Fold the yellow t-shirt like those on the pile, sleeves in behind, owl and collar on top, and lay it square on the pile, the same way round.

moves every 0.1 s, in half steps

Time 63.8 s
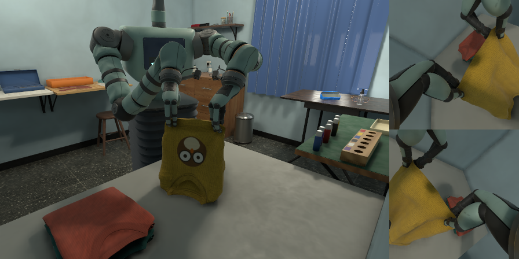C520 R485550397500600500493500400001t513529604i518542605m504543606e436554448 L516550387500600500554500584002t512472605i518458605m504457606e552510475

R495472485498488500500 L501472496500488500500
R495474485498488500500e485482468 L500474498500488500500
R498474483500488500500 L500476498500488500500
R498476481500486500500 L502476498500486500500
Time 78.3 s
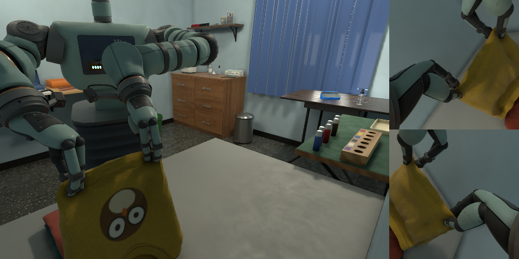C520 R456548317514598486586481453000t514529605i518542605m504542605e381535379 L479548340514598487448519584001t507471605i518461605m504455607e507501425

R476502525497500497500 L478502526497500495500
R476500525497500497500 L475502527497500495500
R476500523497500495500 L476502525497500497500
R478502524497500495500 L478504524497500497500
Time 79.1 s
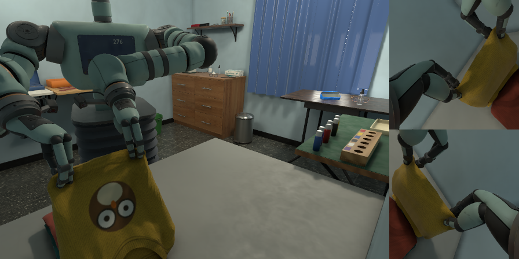C520 R447551326519596481585474454000t514529605i518542605m504542605e368546385 L469551349520596482450526582001t507471604i518461605m504455607e506504425

R481506518498500498500 L481506520
R484504515498500498500 L486504515498500498500
R489502512498500498500 L491502512
R494500509 L496500509498500500500
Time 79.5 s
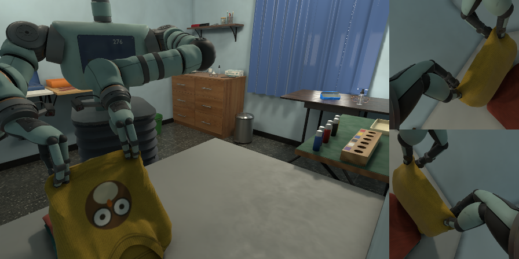C520 R444553329521596480584472454000t514529605i518542605m504542605e364549388 L466553352521596480450528582001t507471604i518461605m504455607e505505425

L499500506
hold
hold
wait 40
R499498504 L499498506
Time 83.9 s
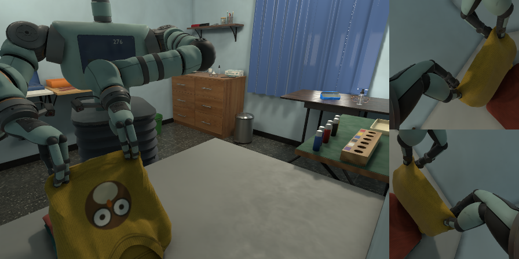C520 R444553329521596480584472454000t514529605i518542605m504542605e364550389 L466553352521596480450528582001t507471604i518461605m504455607e505506425

R496500507 L496500507
R492504510498500498500 L493502511
R487506513 L489506514498500498500
R484510517498500498500 L483510519497500497500
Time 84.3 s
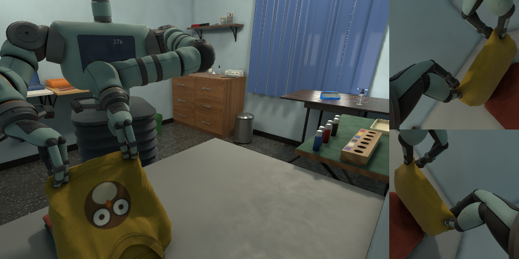C520 R442555331522595479584471454000t514529605i518542605m504542605e362551390 L465555354522595480450529582001t507471604i518461605m504455607e504507425

R481514518497500497500 L483514521497500497500
R481514520 L483516521
R481514520498500500500 L481514520498500498500e489508495
R481516518498500498500 L483516521497500497500
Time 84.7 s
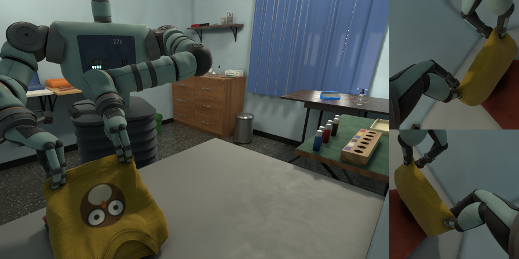C520 R438558334523595478584469455000t514529605i518542605m504542605e357555395 L461558357524595478451531581001t507471604i518461605m504455607e502510424

R483516519497500497500e486520527 L483518521497500497500
R483516519497500497500e488518528 L483516521
R483518519 L483516521498500498500
R483520519498500498500 L483518519497500497500
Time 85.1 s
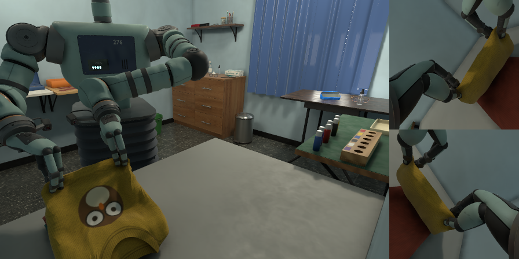C520 R434563338525594476583466455000t514529605i518542605m504542605e353559401 L457563361525594476451534581001t507471604i518461605m504455607e499513424

R483520519497500497500 L485520519497500497500
R483520519 L485520519498500498500
R484520517498500498500 L483520519498500498500
R486520517498500498500 L485522519498500498500
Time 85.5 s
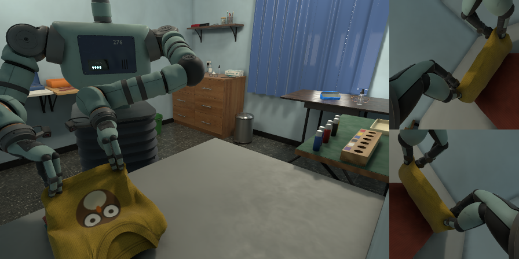C520 R431568341527593474582464456000t514529605i518542605m504542605e349562407 L453568365527593475452536580001t507471604i518461605m504455607e496518424

R486520517497500497500 L485520519497500497500
R484520517 L486520517
R484520517498500498500 L486522517498500498500
R486520517497500497500 L486520517497500497500e485512501
